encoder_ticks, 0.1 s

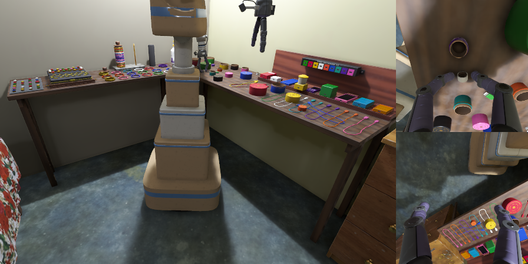R joints 130 53 -123 128 -76 18 71, 307 -338 1035, 0 0 -100, 0 100 0, 126, tips 0 -74 146, 0 74 147. L joints 45 87 -118 114 -11 -20 -38, 126 450 749, 11 -11 -99, 70 71 0, 32, tips 0 26 145, 0 -23 146. Torso joints 551. Base. Camera 83 -1216 1142, 1 87 -49, 100 1 3
3528,2654,650,3509,1183,2247,2852,126,0,-74,146,0,74,147,2562,3041,708,3348,1926,1823,1614,32,0,26,145,0,-23,146,551,0,0,2048

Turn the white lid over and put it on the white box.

3528,2655,650,3509,1183,2247,2851,126,0,-74,146,0,74,147,2628,2957,762,3371,1646,1702,1804,31,0,26,145,0,-23,146,551,0,0,2048
